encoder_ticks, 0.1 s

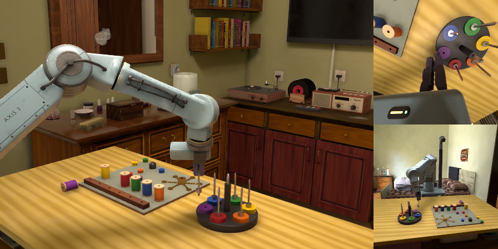R joints -4 50 -39 75 33 74 71, 701 -129 132, 26 21 -94, 67 -74 1, 4. Torso joints 528. Base. Camera -86 -806 527, 71 66 -25, 68 -73 1
2001,2620,1610,2896,2419,2890,2855,4,528,0,0,2048

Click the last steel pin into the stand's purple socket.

2030,2643,1619,2872,2425,2892,2840,0,528,0,0,2048
